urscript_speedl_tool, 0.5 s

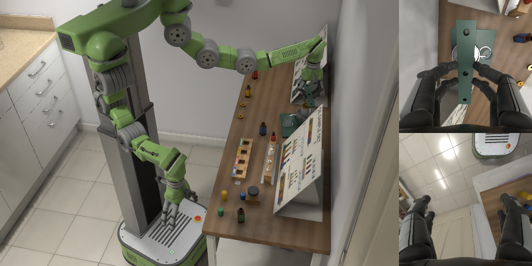R -139 1178 928, 0 100 0, 54 0 84, 126, tips 18 -74 147, 18 74 147, -18 74 147, -18 -74 147. L 448 1154 1566, 0 100 0, -100 0 7, 24, tips 18 20 147, 18 -21 146, -18 -20 146, -18 20 146. Base. Camera 1350, -4 66 75, 100 6 0

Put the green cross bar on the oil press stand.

speedl(in_tool([0.000, 0.000, 0.000, 0.00, 0.00, 0.00]), a=5) # right
rq_move(0) # right
set_thumb([0.000, 0.000, 0.000]) # right
set_index([0.000, 0.000, 0.000]) # right
set_middle([0.000, 0.000, 0.000]) # right
set_ring([0.000, 0.000, 0.000]) # right
speedl(in_tool([0.004, 0.001, 0.007, 0.00, 0.00, 0.00]), a=5) # left
rq_move(235) # left
set_thumb([0.000, 0.000, 0.000]) # left
set_index([0.000, 0.000, 0.000]) # left
set_middle([0.000, 0.000, 0.000]) # left
set_ring([0.000, 0.000, 0.000]) # left
set_base([0.000, 0.000, 0.000])
